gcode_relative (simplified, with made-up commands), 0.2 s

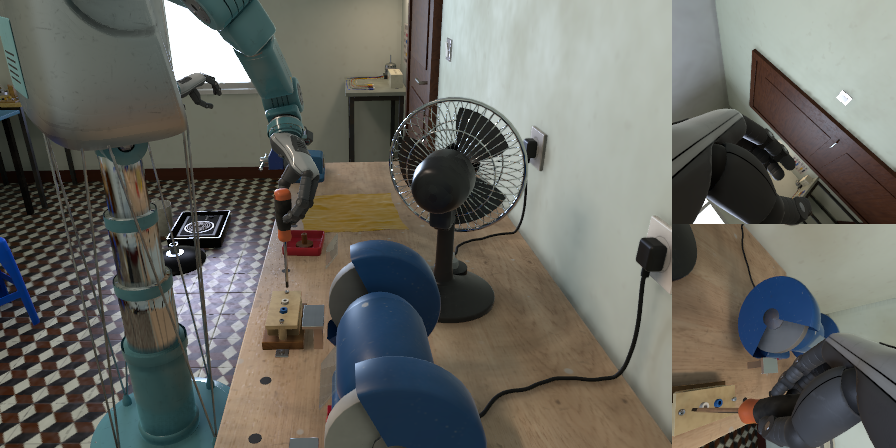R 128 -537 206, -46 -5 -89, 3 -100 3, 22, tips 16 28 124, 20 64 125, 4 66 125. L 380 298 254, 71 25 -65, -64 -13 -75, 31, tips 15 -24 124, 21 -70 126, 4 -70 125. Base. Camera -322 -1303 577, 54 74 -41, 80 -59 -2

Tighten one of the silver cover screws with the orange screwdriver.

T1 G91 G1 X-0.2 Y2.9 Z0.9 A-0.1 B0.0 C23.3 S7.4
T2 G91 G1 X0.0 Y0.0 Z0.0 A0.0 B0.0 C0.0 S30.9
